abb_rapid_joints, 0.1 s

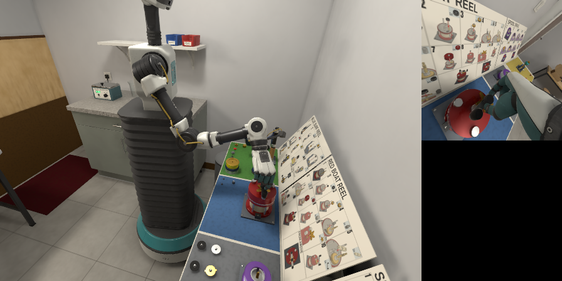R joints 27 12 83 -25 -96 65, 509 -412 173, 0 0 -100, 27 -96 0, 11, tips 15 29 124, 16 65 126, 7 44 63, -10 42 56, -22 41 51. Torso joints 425. Base. Camera 334 -1015 712, -6 86 -51, 100 8 2
MoveAbsJ [26.9,11.6,82.9,-24.6,-95.8,64.9], vmax, fine, tool0;
g_MoveTo 11.0;
Set_thumb [14.5,28.8,124.2];
Set_index [16.0,65.3,125.6];
Set_middle [6.8,44.2,63.2];
Set_ring [-9.6,41.6,56.3];
Set_little [-21.8,41.4,51.1];
Set_torso [425.3];
Set_base [0.0,0.0,0.0];

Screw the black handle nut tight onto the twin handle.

MoveAbsJ [21.3,16.4,91.7,-12.7,-88.7,48.2], vmax, fine, tool0;
g_MoveTo 14.2;
Set_thumb [14.7,27.0,124.0];
Set_index [16.1,67.0,125.4];
Set_middle [6.8,44.2,63.4];
Set_ring [-9.7,40.8,56.2];
Set_little [-21.4,41.2,51.2];
